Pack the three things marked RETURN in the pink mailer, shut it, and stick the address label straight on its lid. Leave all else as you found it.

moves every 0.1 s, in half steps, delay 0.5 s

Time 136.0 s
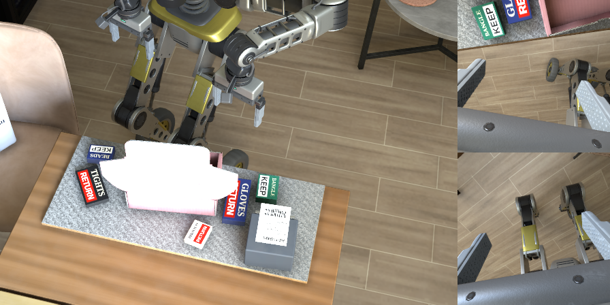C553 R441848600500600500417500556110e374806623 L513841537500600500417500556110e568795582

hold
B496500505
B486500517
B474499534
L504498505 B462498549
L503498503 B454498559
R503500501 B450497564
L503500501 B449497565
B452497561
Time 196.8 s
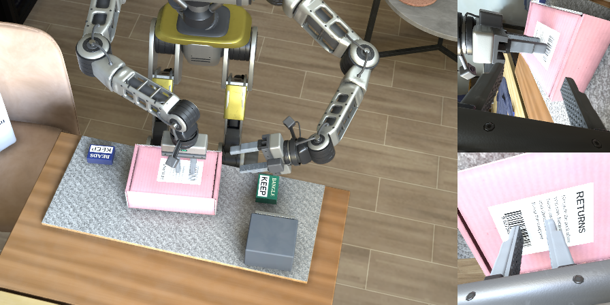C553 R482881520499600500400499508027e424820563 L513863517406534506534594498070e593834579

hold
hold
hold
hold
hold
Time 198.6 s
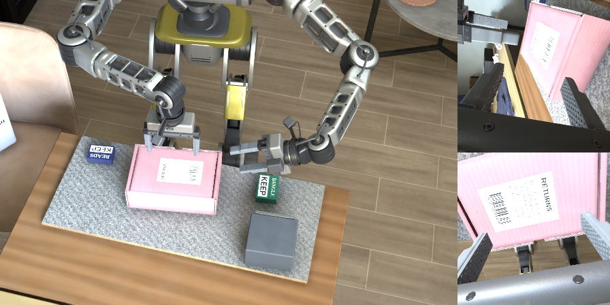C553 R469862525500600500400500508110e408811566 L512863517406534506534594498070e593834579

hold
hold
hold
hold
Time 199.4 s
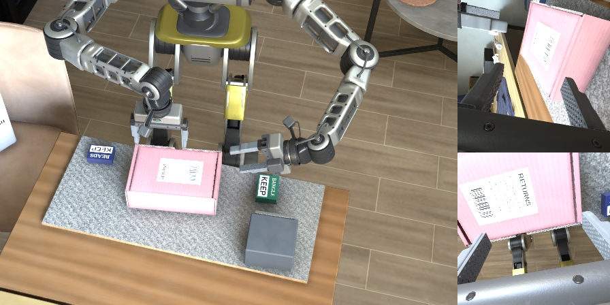C553 R465860527500600501400500508110e405809567 L513863517406534506534594498070e593834579

hold
hold
hold
hold
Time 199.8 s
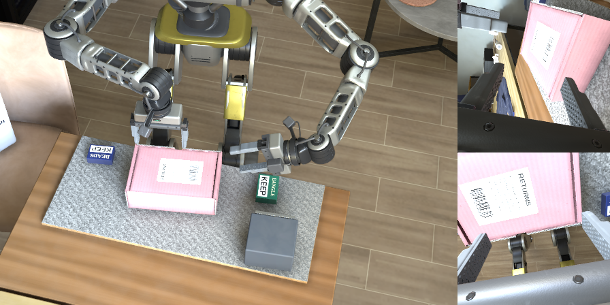C553 R465860527500600501400500508110e405809567 L513863517406534506534594498070e593834579

done
